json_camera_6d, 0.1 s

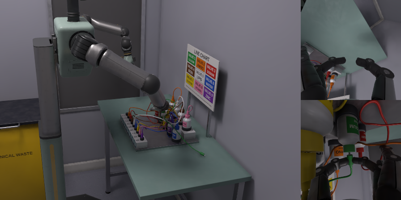R 82 45 2154, 12 13 99, -99 -9 13, 6, tips 0 -14 130, 23 77 145, 0 10 132, -23 77 146. L -140 -183 2433, 14 95 29, 45 -32 83, 22, tips 0 21 129, 23 -102 129, 0 -19 131, -23 -100 131. Base. Camera 993, 3 -92 -39
{"right": {"position": [0.082, 0.045, 2.154], "rotation": [-0.101, 0.988, -0.114, -0.988, -0.086, 0.126], "gripper": 0.006, "thumb": [0.000, -0.014, 0.130], "index": [0.023, 0.077, 0.145], "middle": [0.000, 0.010, 0.132], "ring": [-0.023, 0.077, 0.146]}, "left": {"position": [-0.140, -0.183, 2.433], "rotation": [-0.881, -0.014, 0.473, 0.452, -0.321, 0.832], "gripper": 0.022, "thumb": [0.000, 0.021, 0.129], "index": [0.023, -0.102, 0.129], "middle": [0.000, -0.019, 0.131], "ring": [-0.023, -0.100, 0.131]}, "base": [0.000, 0.000, 0.000]}

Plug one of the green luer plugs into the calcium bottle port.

{"right": {"position": [0.081, 0.052, 2.149], "rotation": [-0.105, 0.984, -0.144, -0.988, -0.087, 0.126], "gripper": 0.000, "thumb": [0.000, 0.005, 0.117], "index": [0.023, 0.077, 0.145], "middle": [0.000, -0.018, 0.110], "ring": [-0.023, 0.077, 0.146]}, "left": {"position": [-0.139, -0.183, 2.432], "rotation": [-0.881, -0.015, 0.473, 0.452, -0.322, 0.832], "gripper": 0.022, "thumb": [0.000, 0.021, 0.129], "index": [0.023, -0.102, 0.130], "middle": [0.000, -0.019, 0.131], "ring": [-0.023, -0.103, 0.129]}, "base": [0.000, 0.000, 0.000]}
